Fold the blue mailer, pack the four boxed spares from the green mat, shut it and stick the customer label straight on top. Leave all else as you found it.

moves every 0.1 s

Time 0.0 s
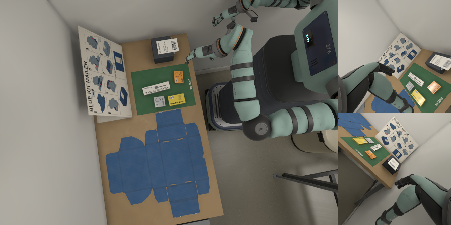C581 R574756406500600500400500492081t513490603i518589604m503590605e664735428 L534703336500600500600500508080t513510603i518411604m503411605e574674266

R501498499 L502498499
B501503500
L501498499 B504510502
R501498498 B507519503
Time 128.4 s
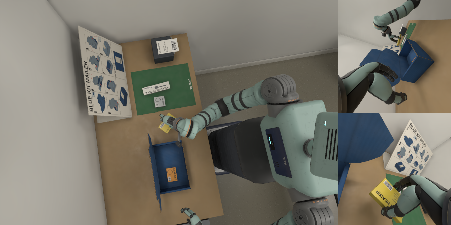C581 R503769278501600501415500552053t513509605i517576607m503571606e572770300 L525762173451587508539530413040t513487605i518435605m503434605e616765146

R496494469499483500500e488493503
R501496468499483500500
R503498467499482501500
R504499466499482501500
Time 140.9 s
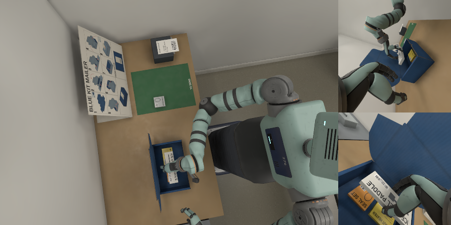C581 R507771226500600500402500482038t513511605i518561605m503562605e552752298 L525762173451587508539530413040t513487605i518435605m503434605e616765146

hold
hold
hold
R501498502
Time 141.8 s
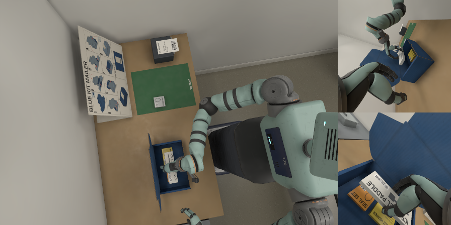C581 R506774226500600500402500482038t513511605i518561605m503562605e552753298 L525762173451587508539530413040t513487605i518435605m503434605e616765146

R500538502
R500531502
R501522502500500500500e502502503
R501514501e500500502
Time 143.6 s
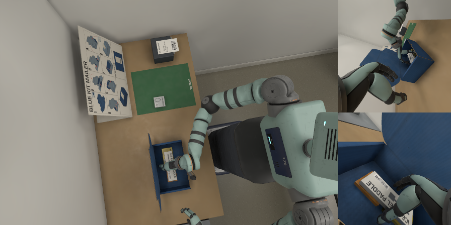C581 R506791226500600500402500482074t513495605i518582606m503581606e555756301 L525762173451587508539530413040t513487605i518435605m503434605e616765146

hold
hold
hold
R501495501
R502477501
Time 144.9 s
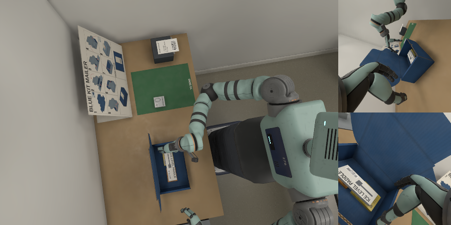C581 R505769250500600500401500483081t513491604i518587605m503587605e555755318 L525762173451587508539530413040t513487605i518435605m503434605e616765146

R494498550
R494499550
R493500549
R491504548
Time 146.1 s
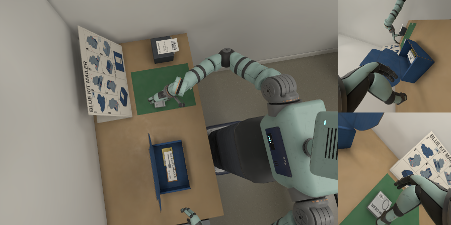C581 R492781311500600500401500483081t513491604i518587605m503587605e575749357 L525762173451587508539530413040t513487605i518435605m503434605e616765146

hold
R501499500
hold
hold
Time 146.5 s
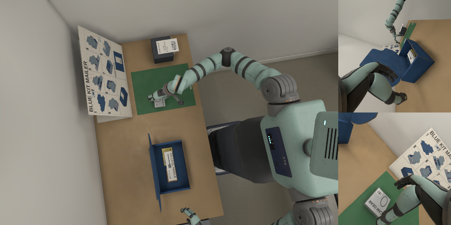C581 R492782313500600500401500484081t513491604i518587605m503587605e576749358 L525762173451587508539530413040t513487605i518435605m503434605e616765146

hold
R501499499
R501499498
hold
hold
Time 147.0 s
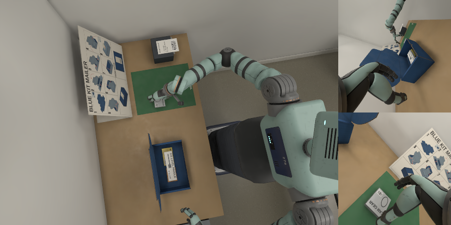C581 R492782312500600500401500484081t513491604i518587605m503587605e576749357 L525762173451587508539530413040t513487605i518435605m503434605e616765146

hold
R501513500t500508501i500493501m500495500
R500527500
R500527500500499500500i500494500m500495500
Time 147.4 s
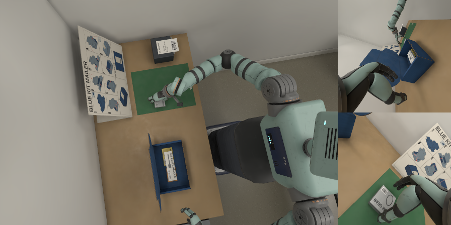C581 R492790312500600500401500483071t513498605i518581606m503583605e577751356 L525762173451587508539530413040t513487605i518435605m503434605e616765146

R501520499t500504500i500496500m500495500
R501511499t500504500i500496500m500495500
Rt500504500i500495500m500495500
Rt500504500m500495500
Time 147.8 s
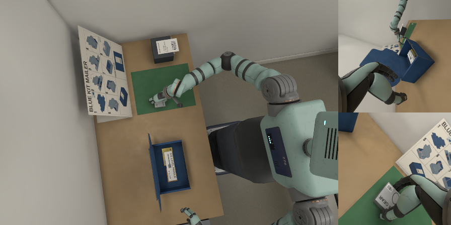C581 R492794312500600500402500483061t513502605i518575605m503577605e578754355 L525762173451587508539530413040t513487605i518435605m503434605e616765146

Rt500504500i500496500m500495500
Rt500504500i500495500m500495500
Rt500504500m500495500
Rt500499500i500501500m500495500
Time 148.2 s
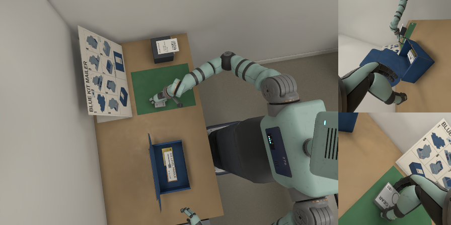C581 R492794312500600500401500483055t513504605i518572605m503572605e578754355 L525762173451587508539530413040t513487605i518435605m503434605e616765146

Rt500503500i500499500m500499500
Rt500508500i500496500
Rt500513500i499493500m500498500
Rm500497499
Ri500492499m500495499
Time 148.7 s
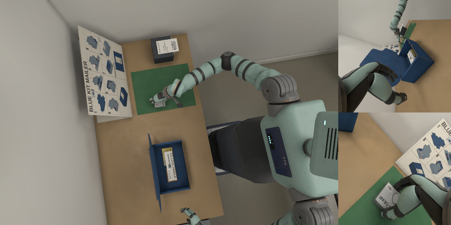C581 R492794312500600500401500483054t513506605i517572605m503572605e578753355 L525762173451587508539530413040t513487605i518435605m503434605e616765146

hold
Ri500492500
R501495500
R502478496
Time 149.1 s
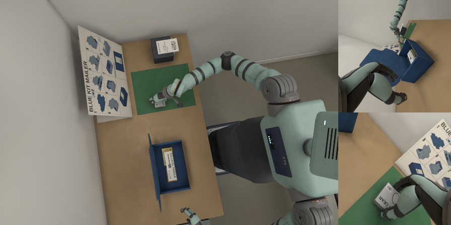C581 R492793312500600500401500483054t513505605i518571605m503572605e578753355 L525762173451587508539530413040t513487605i518435605m503434605e616765146

R503460489
R505459478
R509466468
R511474460
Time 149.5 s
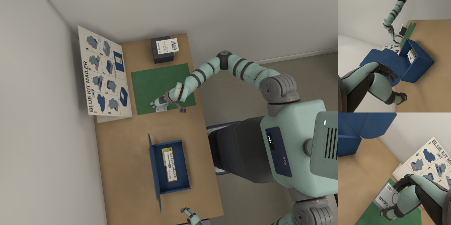C581 R494777301500600500401500483054t513505605i518571606m503572605e572750354 L525762173451587508539530413040t513487605i518435605m503434605e616765146

R513479456
R514482454
R514483453
R512486452
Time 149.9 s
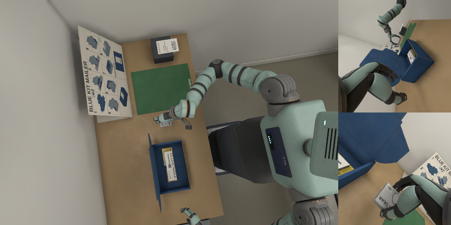C581 R500769280500600500401500483054t513505605i518571606m503572605e563751344 L525762173451587508539530413040t513487605i518435605m503434605e616765146

R511490452e482507463
R509494451
R508497450
R507498450
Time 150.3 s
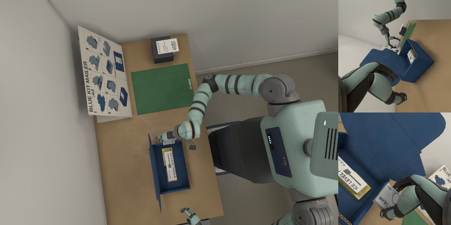C581 R504768258500600500401500483054t513505605i518571606m503572605e556754326 L525762173451587508539530413040t513487605i518435605m503434605e616765146

R507498450
R507499450
R506500451
R504505452
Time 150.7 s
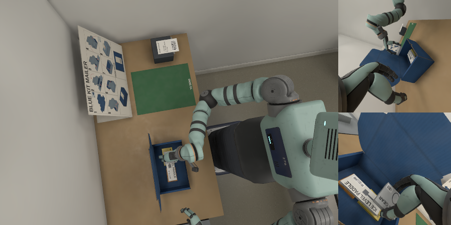C581 R506768235500600501401501483054t513505605i518571606m503572605e552753307 L525762173451587508539530413040t513487605i518435605m503434605e616765146

R502509457
R501506474
hold
R500499502
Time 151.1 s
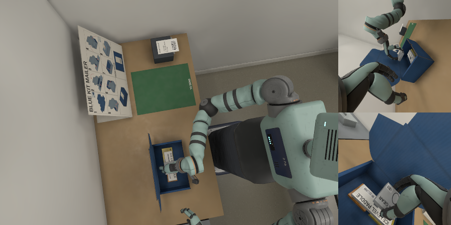C581 R506771225500600501401500483054t513505605i518571606m503572605e552752297 L525762173451587508539530413040t513487605i518435605m503434605e616765146

hold
R500501502
R500516502
R500531503e503505511
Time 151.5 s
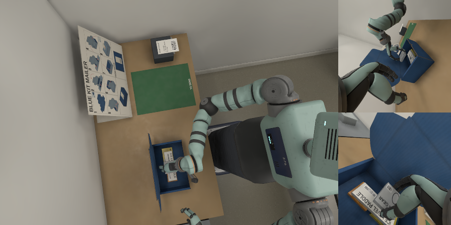C581 R506776226500600500401500483054t513505605i518571606m503572605e552752298 L525762173451587508539530413040t513487605i518435605m503434605e616765146

R501532503
R501525503499499500500
R501518502
R501511501
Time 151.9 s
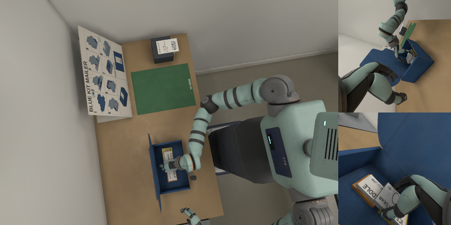C581 R506787226500600500402500482054t513505605i518571606m503572605e554755301 L525762173451587508539530413040t513487605i518435605m503434605e616765146

hold
R501501501
hold
hold
R500499501
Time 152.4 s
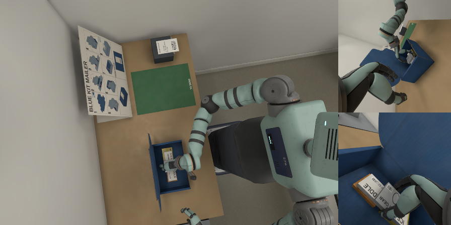C581 R506788226500600500402500482054t513505605i518571606m503572605e554755301 L525762173451587508539530413040t513487605i518435605m503434605e616765146

hold
hold
R501499501
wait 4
Ri500494499m500497500
Rt500505500i500497500m500499500
Rt500499500i500500501m500500499
Ri500501500m500501500
Rt500499500i500501500m500502500
Rt500498500i500502499m500503500
Rt500497500i500503500m500504500
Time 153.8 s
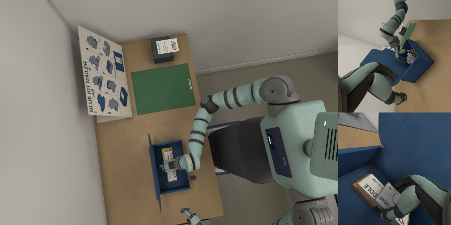C581 R506788226500600500402500482058t513503605i518573605m503574605e554755301 L525762173451587508539530413040t513487605i518435605m503434605e616765146

Rt500495500i500506500m500506500
Rt500497500i500506500
hold
hold
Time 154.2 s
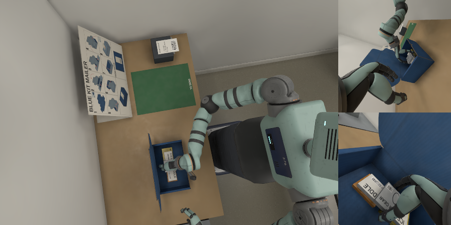C581 R506788226500600500402500482068t513499605i518579605m503579605e554755301 L525762173451587508539530413040t513487605i518435605m503434605e616765146

R501488501
R502473501
R504464502500500502500
R505461504500500503500
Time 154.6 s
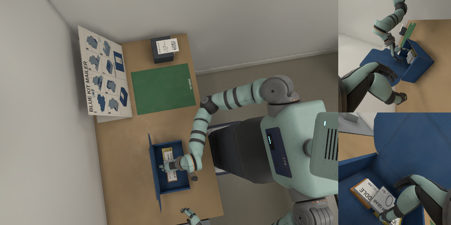C581 R507778226499600499402499482069t513499605i518580605m503580605e553754300 L525762173451587508539530413040t513487605i518435605m503434605e616765146

R505460505499501505500
R505461505499500506500e495494498
R504471504500500505500e495494499
R503487502
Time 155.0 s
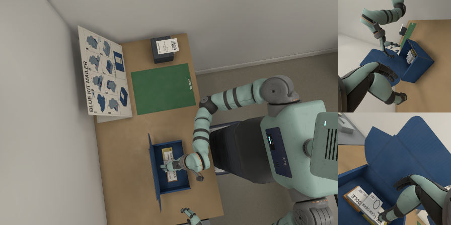C581 R508763228492600498402491482069t513499605i518580605m503580605e552752299 L525762173451587508539530413040t513487605i518435605m503434605e616765146

R501496501
hold
R501499501
hold
R501499502
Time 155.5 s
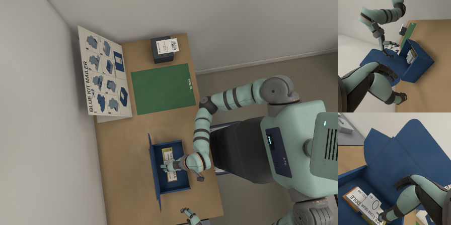C581 R508762228491600499402491482069t513499605i518580605m503580605e552752299 L525762173451587508539530413040t513487605i518435605m503434605e616765146

R501499503
hold
hold
R501495501499500501500i500499500m500499500
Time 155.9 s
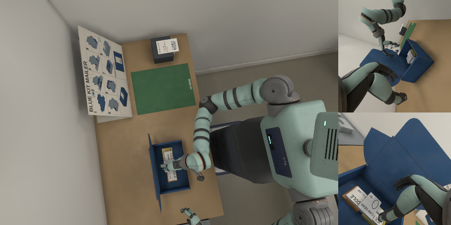C581 R508762228491600499402491482069t513499605i518580605m503580605e552752299 L525762173451587508539530413040t513487605i518435605m503434605e616765146

R499478500494499505500t500505500i500494500m500493500
R496460499490498509500t500511500i500488500m500488500
R495452500489497511500t500511500i500488500m500488500
R495451500488497511500t500510500i500488500m500488500e489486508
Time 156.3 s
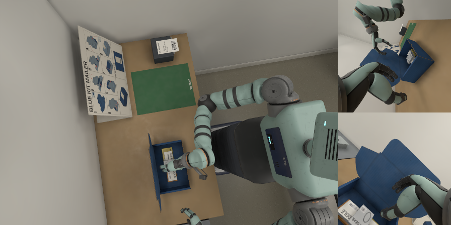C581 R506748227480597486404478482049t513507605i518569605m503569605e549749301 L525762173451587508539530413040t513487605i518435605m503434605e616765146

R495452499488498511500t500510500i500495500m500495500e488485508
R493453499488498511500t500508500i500495500m500495500e489485506
R487456498489497510500t500503500i500497500e490484506
R480461498490497509500i500499500m501500500e489482507
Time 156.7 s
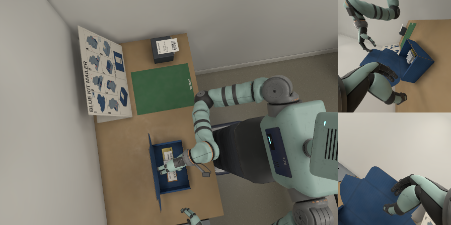C581 R501728225467589468410460483033t513516605i518562605m503562605e544742303 L525762173451587508539530413040t513487605i518435605m503434605e616765146

R472467498491497508500t500506499i500495499m500498500e489480508
R468473497493498507500t500502500i500499500m500499500e490481506
R479483499496499504500t500506499i500496500m500498500
Rt500499500i500501500m500500501
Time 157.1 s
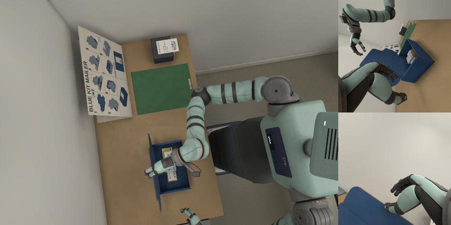C581 R489716224460582459414451485027t513520604i518559605m503560605e540735305 L524762173451587508539530413040t513487605i518435605m503434605e616765146

R500498501499500501500
Ri500502500
Rm500500499
R501501501t500502500i500498500m500496499
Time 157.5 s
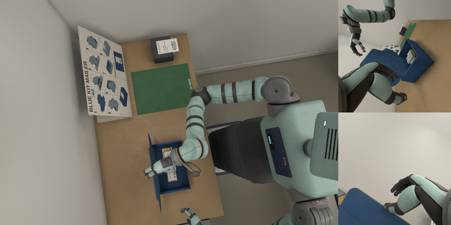C581 R489716224459581458415450485029t513519604i518560605m503560606e540735306 L525762173451587508539530413040t513487605i518435605m503434605e616765146

R501511501t500505500i500496500m500494500
R502521501500499500500i500496500
R502524501t500504500i500496500m500495500
R501523501t500504500i500496500m500494500
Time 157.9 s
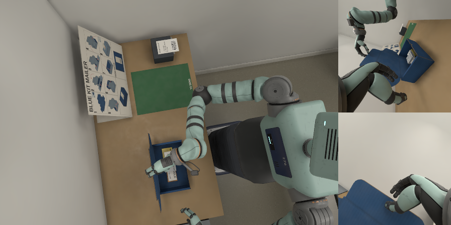C581 R489724223460581458415450485019t513523604i518556605m503554605e543739308 L525762173451587508539530413040t513487605i518435605m503434605e616765146

R501513501t500504500i500496500m500494500
R501503501t500504500i500496500m500495500
R501499501t500504500i500495500m500494500
Rt500504500i500495500m500494500
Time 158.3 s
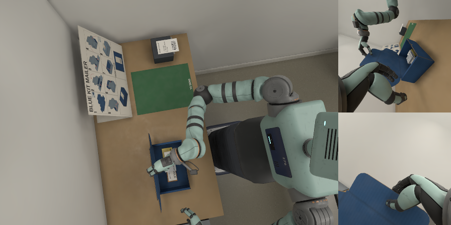C581 R489728223460581458415450485009t513528604i518551605m503548606e544741309 L525762173451587508539530413040t513487605i518435605m503434605e616765146

Rt500504500i500495500m500494499
R502499502500500501500t500504500i500495500m500496499
R508500503499500507500i500495500m500499499
R514501503498500514500t500503499i500498499m500498499
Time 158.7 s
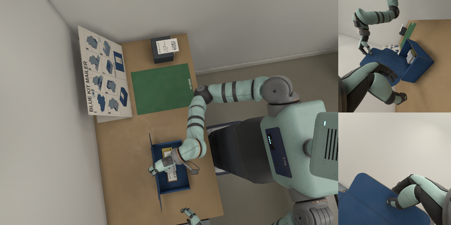C581 R490728224456579457417446485002t513531605i518547606m503543605e545743310 L525762173451587508539530413040t513487605i518435605m503434605e616765146

R517503503497500517500t500510496i499493497m500496498e511515514
R517504504497500517500t501517493i499489495m501494497
R518506504497500517500t501518492i499488494m501493496
R518507504497500518500t501517493
